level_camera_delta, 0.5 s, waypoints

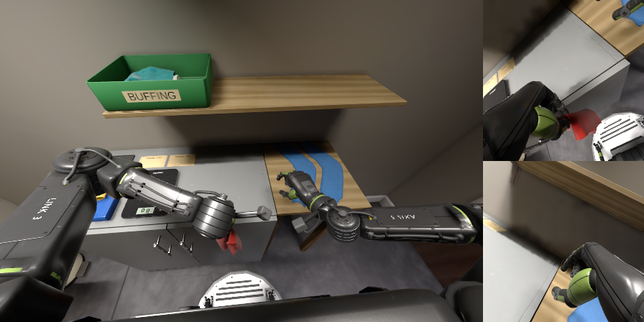R 138 480 316, -34 81 47, -19 -55 81, 19, tips 15 23 124, 15 71 125, 6 44 74, -10 40 66, -21 39 60. L -41 515 180, 2 97 -25, 8 -25 -97, 0, tips 15 -40 122, 17 -55 123, 7 -45 63, -11 -43 56, -22 -42 51. Base. Camera 1381, 0 74 67, 100 0 0

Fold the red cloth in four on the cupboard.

R500500500500500500499t500500500i500500500m500500500r500500499l501500500 L491501532500500500501t501496498i501505498m500500500r500500500l500500500 B500500500
